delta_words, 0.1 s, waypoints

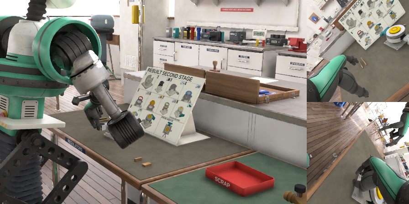R -234 481 1592, 22 96 15, -59 1 81, 7, tips 15 31 124, 15 62 125, 7 43 74, -10 40 66, -22 39 59. L -368 383 1817, -1 100 1, -89 0 -45, 92, tips 15 7 124, 24 -101 125, 6 -100 125, -10 -40 66, -21 -39 60. Base. Camera 545, 0 23 97, 100 -1 0

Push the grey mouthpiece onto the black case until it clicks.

R right 2 down 5 tipnear 2 tipleft 3 close 3t500502500i500497500m500500499r500499499l501500499 L open 1t500500500m500500500r500500500l500500500 B500499500
